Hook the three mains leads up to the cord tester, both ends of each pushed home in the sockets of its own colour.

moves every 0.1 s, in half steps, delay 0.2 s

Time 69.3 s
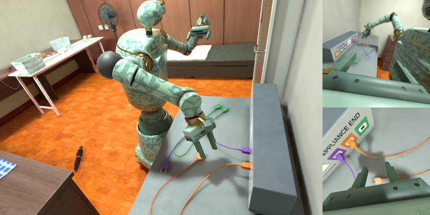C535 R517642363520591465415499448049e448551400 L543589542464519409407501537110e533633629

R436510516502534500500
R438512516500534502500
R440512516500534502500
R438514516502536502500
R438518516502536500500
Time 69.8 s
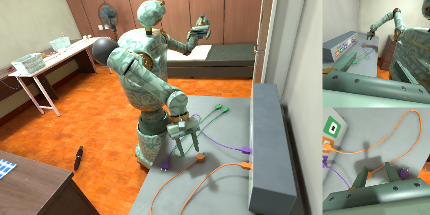C535 R500644367507591460402499478049e447543406 L543589542464519409407501537110e533633629

R440520516500534500500
R440522516500534502500
R442526514500534502500
R446534514500532502500
R456534511502528502500
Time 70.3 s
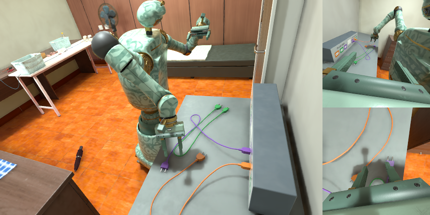C535 R484650372494592460401499512049e447541408 L543589542464519408407501536110e533633629

R472530509502522500500
R486522504500514500500
R494512502500508500500
R498506502500504500500
hold
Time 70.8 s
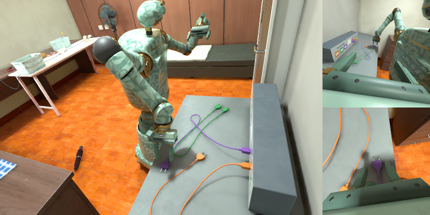C535 R475657374486592463405499532049e448545404 L543589542464519408407501536110e533633629

hold
hold
R498516494498502500500
R496534490498504500500
R496538492
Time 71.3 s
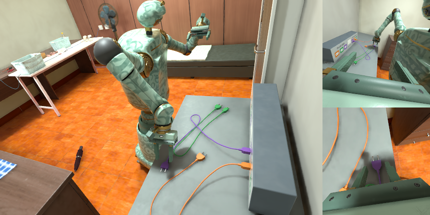C535 R475659374485591462406499534049e448547403 L543589542464519408407501536110e533633629

R498532498
R498522502
R500512502
R500504500
hold
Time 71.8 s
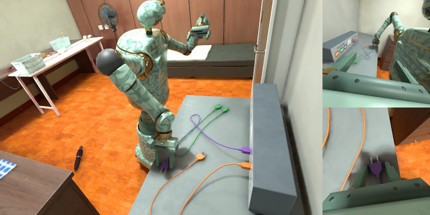C535 R475667373485591462406499535049e448554399 L543589542464519408407501536110e533633629

R498498500500500500460
R498498500500500500460
R500500500500500500462
hold
hold
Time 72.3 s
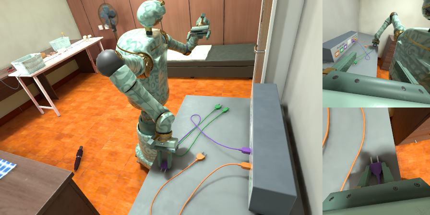C535 R475667373485591462406499535030e448554399 L543589542464519408407501536110e533633629

hold
R504478504500496498500
R512454508500492498500
R531442517500482500500
R549444526500474500500e501464524
R561454532500470500500
R569466534500466500500
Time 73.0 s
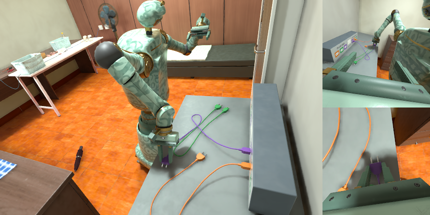C535 R480657375489591461403499525030e448545404 L543589542464519408407501536110e533633629

R573476538500464500500
R573482540502466500500
R575486538502466498500
R575490538500466498500
R575494538500466498500
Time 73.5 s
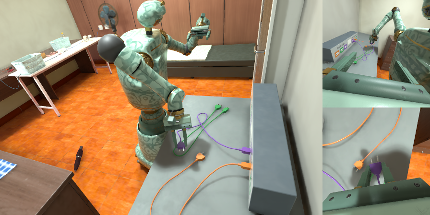C535 R500650385501592460400498493030e454544404 L543589542464519408407501536110e533633629

R575496538502466500500
R577498538502466500500
R577500538500466498500
R577500538500466498500
R577502538502464498500
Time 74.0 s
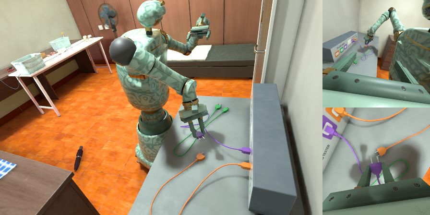C535 R521649396514592463408498461030e465549402 L543589542464519408407501536110e533633629

R577504536502464498500
R577506536500466498500
R577506536500466498500
R577506534502466500500
R579508533502466500500e550522508
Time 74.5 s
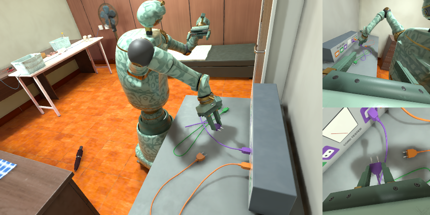C535 R543651406525592470426498433030e481552404 L543589542464519408407501536110e533633629

R579510531500466498500e544536501
R573510526500466498500e538534501
R565508520500468498500
R546506513500474498500
R528504505500482498500
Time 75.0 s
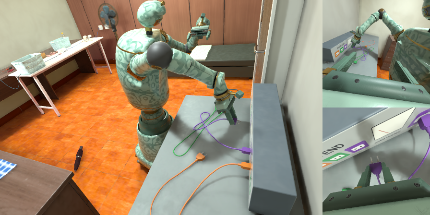C535 R564653414532592480451498413030e493559406 L543589542464519408407501536110e533633629

R516502499500490498500
R506500500500494500500
R500500500
hold
hold
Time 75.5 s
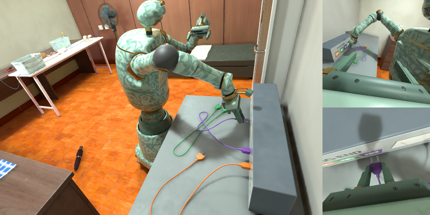C535 R570655416535592484463498407030e495561406 L543589542464519408407501536110e533633629

hold
hold
R498498500
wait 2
R504498502
R510496502500498498500
R510496500
R506498498498498498500
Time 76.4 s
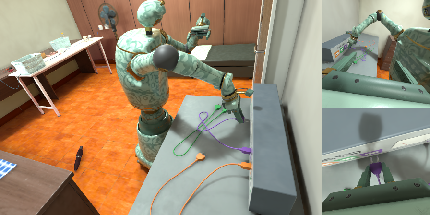C535 R571654416535592484463498407030e496561406 L543589542464519408407501536110e533633629

R506498498
R510498498
R514498496
R518498493
R512498494
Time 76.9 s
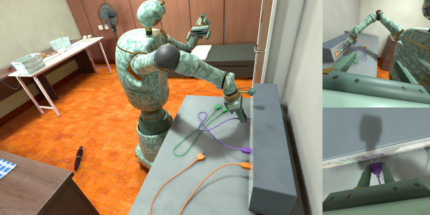C535 R574654415536592484464498407030e497561407 L543589542464519408407501536110e533633629

R504498498
hold
hold
hold
R508498496500500498500
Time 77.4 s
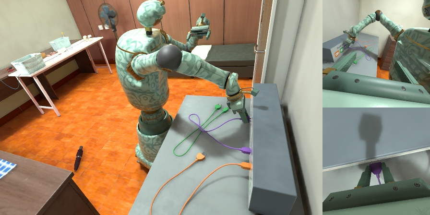C535 R576654414536592484464498407030e498562407 L543589542464519408407501536110e533633629

R516498493500500496500
R516498493
R514498494498502494500
R512498494
R510498494500502496500
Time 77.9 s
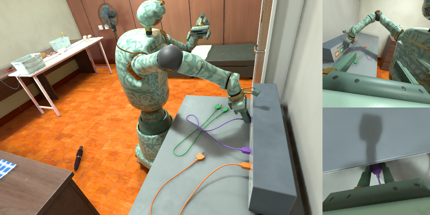C535 R577654414537592484464498407030e499562408 L543589542464519408407501537110e533633629

R502498498500502500500
R496498500500500502500
R494498502502500502500
hold
hold
